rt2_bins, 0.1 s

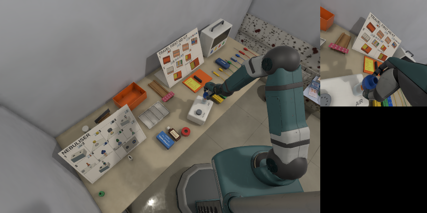R 567 88 974, 0 0 -100, 99 14 0, 25, tips 16 18 124, 16 70 125, 6 45 63. Base. Camera -32 446 1904, 50 -4 -87, -8 -100 1

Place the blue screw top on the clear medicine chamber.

0 128 128 127 128 128 128 230 128 128 128 128 128 128 128 128 128 128 128 128
